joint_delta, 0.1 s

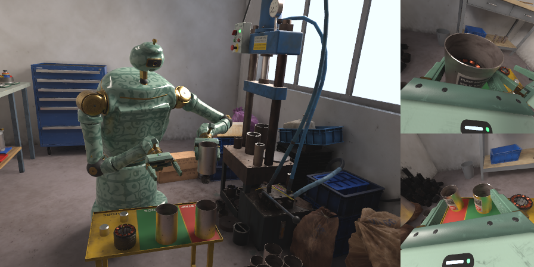R joints 25 2 -49 126 -31 -87 -108, 558 -61 658, 94 -12 -31, -12 -99 1, 102. L joints 62 58 -60 136 12 -45 -108, 596 119 712, 78 -56 -28, -58 -82 0, 83. Torso joints 37. Base. Camera 1430 -613 1141, -74 61 -28, 62 78 5

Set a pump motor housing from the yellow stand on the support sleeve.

R500500500499499500500500 L500502502503499501502490 B501500504
